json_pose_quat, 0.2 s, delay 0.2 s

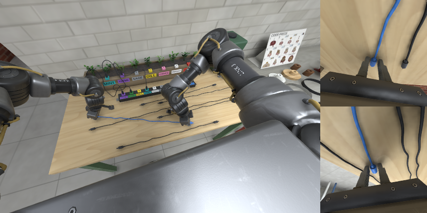R 343 -283 16, -17 -41 -90, 93 -38 -1, 25. L 567 273 17, 15 39 -91, -93 36 0, 25. Base. Camera 118 -22 630, 53 -17 -83, -31 -95 0
{"right": {"position": [0.343, -0.283, 0.016], "rotation": [0.125, 0.807, 0.545, -0.189], "gripper": 0.025}, "left": {"position": [0.567, 0.273, 0.017], "rotation": [0.178, -0.551, 0.806, 0.123], "gripper": 0.025}, "base": [0.000, 0.000, 0.000]}

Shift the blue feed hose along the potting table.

{"right": {"gripper": 0.000}, "left": {"position": [0.567, 0.273, 0.016], "gripper": 0.000}}
